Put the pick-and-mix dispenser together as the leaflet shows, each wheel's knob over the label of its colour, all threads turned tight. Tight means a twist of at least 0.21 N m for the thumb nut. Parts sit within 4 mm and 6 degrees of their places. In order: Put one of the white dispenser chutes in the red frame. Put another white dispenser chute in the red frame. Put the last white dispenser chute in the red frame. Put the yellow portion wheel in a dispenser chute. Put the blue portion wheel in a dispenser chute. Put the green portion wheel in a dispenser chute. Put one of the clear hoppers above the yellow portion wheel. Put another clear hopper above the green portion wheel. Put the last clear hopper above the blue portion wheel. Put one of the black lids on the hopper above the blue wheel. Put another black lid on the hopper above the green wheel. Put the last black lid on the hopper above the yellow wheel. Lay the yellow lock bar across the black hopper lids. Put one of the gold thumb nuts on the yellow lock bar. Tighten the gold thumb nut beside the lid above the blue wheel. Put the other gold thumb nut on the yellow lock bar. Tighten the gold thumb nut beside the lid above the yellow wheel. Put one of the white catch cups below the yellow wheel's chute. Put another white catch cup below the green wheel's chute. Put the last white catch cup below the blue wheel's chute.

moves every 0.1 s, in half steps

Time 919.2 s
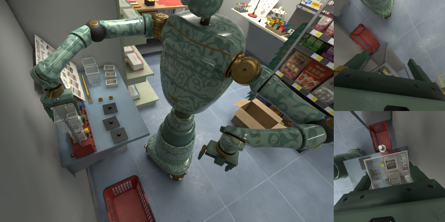C550 R404662366511597477410500456090e431595441 L569668318500600500591500460110e640600323

R501522501
R500518500
R501516501
R501516501
hold
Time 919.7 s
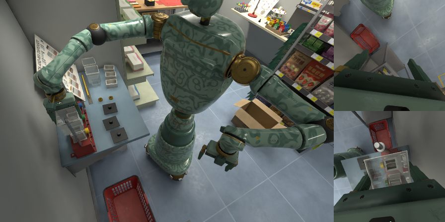C550 R404667366511597478410500455090e432598440 L569668318500600500591500460110e640600323

hold
hold
R500502500500500500518
hold
hold
hold
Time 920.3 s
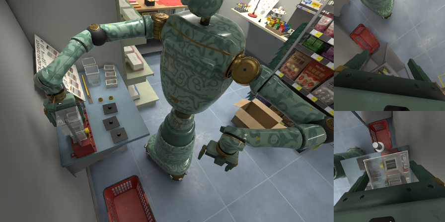C550 R404668366511597478410500456108e432599440 L569668318500600500591500460110e640600323

R501496501
R500482506
R496464510
R493448513
R494440514500498500500
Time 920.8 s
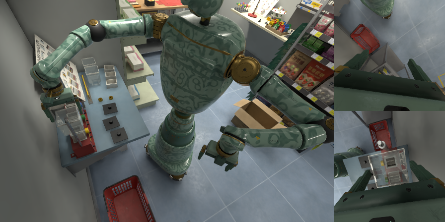C550 R403660368511597477410500455108e431595443 L569668318500600500591500460110e640600323

R496436513500490500500
R497440514500480500500
R497462528500472503500
R495486541499466504500
R495502552499464504500
